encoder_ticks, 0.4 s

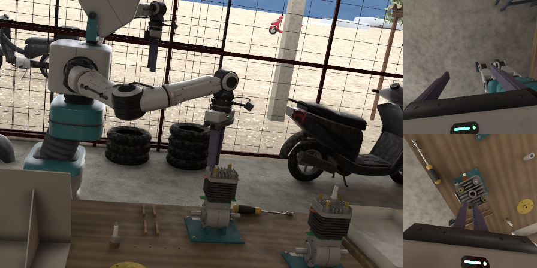R joints 81 63 -65 84 -96 107 -125, 484 -438 227, 0 0 -100, -59 -81 0, 17. L joints -8 127 40 111 -44 99 -139, 324 299 416, 0 0 -100, 0 -100 0, 128. Torso joints 394. Base. Camera 150 -1718 638, 21 95 -24, 97 -18 14
2968,2768,1312,2999,952,3261,621,17,1961,3498,2498,3308,1542,3176,463,128,394,0,0,2048

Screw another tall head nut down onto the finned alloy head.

2968,2770,1311,3001,953,3259,499,0,1961,3498,2498,3308,1542,3176,463,128,394,0,0,2048
